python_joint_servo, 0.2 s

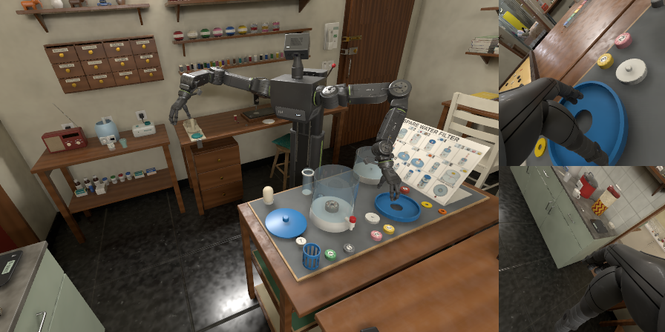R joints 123 57 -116 84 -89 61 -154, 611 -354 1133, 1 0 -100, 100 0 1, 81, tips 13 -10 103, 18 89 104, 3 90 105, -11 90 102, -24 88 86. L joints 64 113 -107 114 28 -38 97, 267 592 843, 1 0 -100, -60 -80 0, 81, tips 13 8 104, 20 -86 105, 5 -87 105, -9 -34 55, -18 -34 49. Torso joints 722. Base. Camera 1334 706 1570, -65 -56 -52, -62 78 -7
right.servo_j([2.155, 1.003, -2.019, 1.460, -1.554, 1.061, -2.681])
right.gripper.move(0.081)
right.move_thumb(0.013, -0.010, 0.103)
right.move_index(0.018, 0.089, 0.104)
right.move_middle(0.003, 0.090, 0.105)
right.move_ring(-0.011, 0.090, 0.102)
right.move_little(-0.024, 0.088, 0.086)
left.servo_j([1.116, 1.977, -1.873, 1.994, 0.482, -0.658, 1.693])
left.gripper.move(0.081)
left.move_thumb(0.013, 0.008, 0.104)
left.move_index(0.020, -0.086, 0.105)
left.move_middle(0.005, -0.087, 0.105)
left.move_ring(-0.009, -0.034, 0.055)
left.move_little(-0.018, -0.034, 0.049)
torso.move(0.722)
base.move(0.000, 0.000, 0.000)

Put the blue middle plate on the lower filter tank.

right.servo_j([2.154, 1.002, -2.019, 1.460, -1.554, 1.060, -2.681])
left.servo_j([1.151, 2.015, -1.961, 2.049, 0.412, -0.756, 1.843])
left.move_thumb(0.013, 0.008, 0.103)
left.move_middle(0.005, -0.086, 0.105)
